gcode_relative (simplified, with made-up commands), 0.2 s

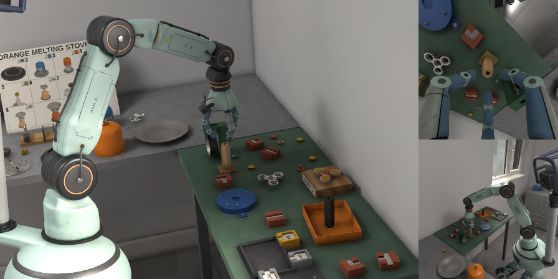R 417 -240 128, 0 0 -100, 68 73 0, 49, tips 0 -33 147, 28 16 146, -28 16 146. Base. Camera -1299 -1098 1050, 79 42 -44, 43 -90 -9

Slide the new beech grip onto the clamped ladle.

G91 G1 X-1.4 Y0.0 Z-6.0
